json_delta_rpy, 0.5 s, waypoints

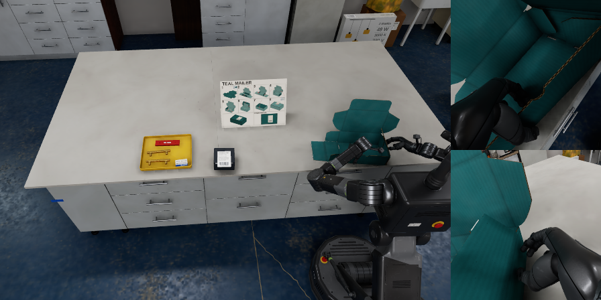R 513 -139 59, 18 76 -62, 95 -30 -9, 29, tips 14 30 123, 24 75 125, 6 73 125, -10 40 64, -21 40 57. L 454 62 18, -12 3 -99, -93 34 13, 43, tips 15 -13 125, 23 -69 124, 6 -73 123, -10 -41 64, -22 -39 59. Base. Camera -690 865 1466, 65 -2 -76, -3 -100 0

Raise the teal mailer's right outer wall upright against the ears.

{"right": {"position": {"x": -8.8, "y": 4.7, "z": -0.8}, "rotation": {"roll": 0.3, "pitch": 1.3, "yaw": -1.0}, "grip": 0.52, "thumb": {"thumb_x": 2.7, "thumb_y": -19.9, "thumb_z": 2.0}, "index": {"index_x": -0.6, "index_y": 1.2, "index_z": 0.3}, "middle": {"middle_x": 0.1, "middle_y": 1.9, "middle_z": 0.4}, "ring": {"ring_x": 0.0, "ring_y": 0.1, "ring_z": 1.5}, "little": {"little_x": -0.1, "little_y": 0.0, "little_z": 2.5}}, "left": {"position": {"x": -3.6, "y": 1.6, "z": -13.9}, "rotation": {"roll": 1.0, "pitch": 2.0, "yaw": 0.0}, "grip": 0.47, "thumb": {"thumb_x": 0.2, "thumb_y": -1.7, "thumb_z": 0.1}, "index": {"index_x": 0.2, "index_y": -4.5, "index_z": 1.3}, "middle": {"middle_x": 0.2, "middle_y": -3.1, "middle_z": 2.0}, "little": {"little_x": 0.4, "little_y": 0.2, "little_z": -0.7}}, "base": {"forward": -0.1, "left": -0.1, "turn_left": 0.0}}
